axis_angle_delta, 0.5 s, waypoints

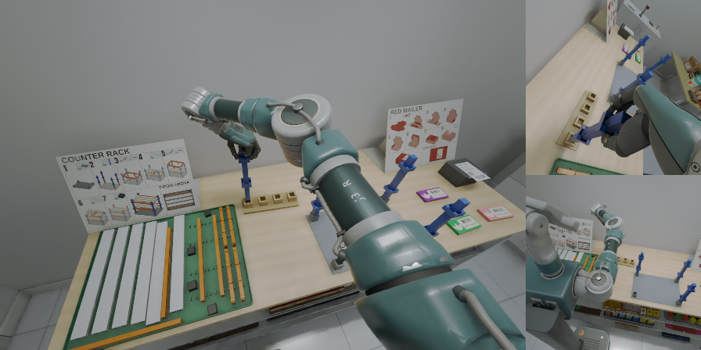R 665 -95 1148, 0 0 -100, -15 -99 0, 32, tips 15 23 124, 24 70 125, 6 71 125, -10 41 57, -21 40 52. Base. Head -15 46. Camera 133 -23 1606, 67 -18 -72, -25 -97 0

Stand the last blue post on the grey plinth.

position: -0.6 -0.4 0.1; rotation: 0.01 0.07 1.00 2.5; gripper: 1.8; thumb: 0.4 3.8 -1.5; index: -0.2 -2.1 -0.6; middle: 0.0 -1.8 -0.7; ring: 0.0 0.1 -0.2; little: 0.0 0.2 -0.2
base: 0.0 0.0 0.0
